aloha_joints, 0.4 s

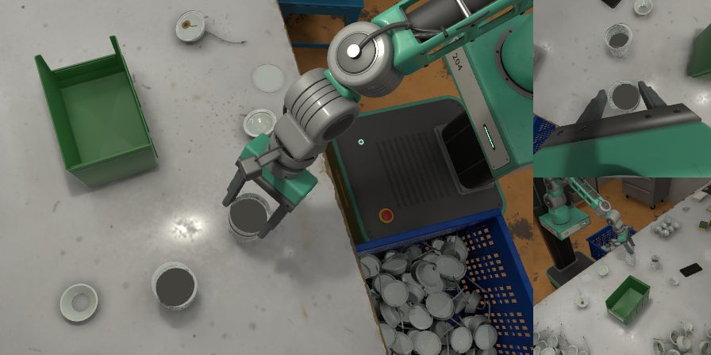R joints -8 24 20 85 -13 26 162, 659 151 144, 38 25 -89, 55 -83 0, 68. Torso joints 510. Camera 742 303 895, -16 -26 -95, -96 25 10
[-0.135, 0.410, 0.354, 1.482, -0.221, 0.458, 2.832, 0.62, 0.510]

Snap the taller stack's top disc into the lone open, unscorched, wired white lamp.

[-0.014, 0.360, 0.348, 1.521, -0.308, 0.518, 2.813, 0.57, 0.510]
